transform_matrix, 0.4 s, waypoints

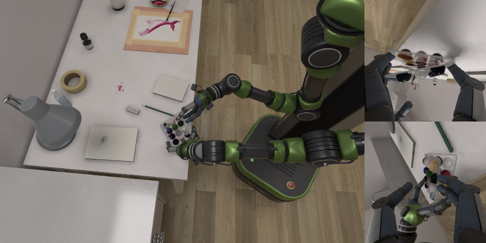R 379 -508 85, 77 -31 -56, -52 21 -83, 49, tips 0 -34 146, 12 32 146, -12 31 147. L 445 -483 23, -34 -60 -72, 90 -43 -7, 107, tips 0 53 146, 12 -66 145, -12 -77 145. Camera 708 -269 982, -32 -24 -92, -59 81 -1
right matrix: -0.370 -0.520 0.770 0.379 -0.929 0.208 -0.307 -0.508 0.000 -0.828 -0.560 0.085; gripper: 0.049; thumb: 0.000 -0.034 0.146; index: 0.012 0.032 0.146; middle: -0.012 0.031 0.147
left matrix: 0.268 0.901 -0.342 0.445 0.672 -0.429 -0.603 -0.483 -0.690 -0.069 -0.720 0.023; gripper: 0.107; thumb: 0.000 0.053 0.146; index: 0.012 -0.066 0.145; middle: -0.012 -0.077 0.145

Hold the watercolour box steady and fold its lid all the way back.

right matrix: -0.352 -0.443 0.825 0.400 -0.936 0.167 -0.310 -0.518 0.000 -0.881 -0.474 0.125; gripper: 0.048; thumb: 0.000 -0.035 0.145; index: 0.012 0.029 0.146; middle: -0.012 0.033 0.147
left matrix: 0.272 0.897 -0.348 0.443 0.670 -0.436 -0.601 -0.483 -0.691 -0.069 -0.720 0.023; gripper: 0.099; thumb: 0.000 0.060 0.144; index: 0.012 -0.052 0.147
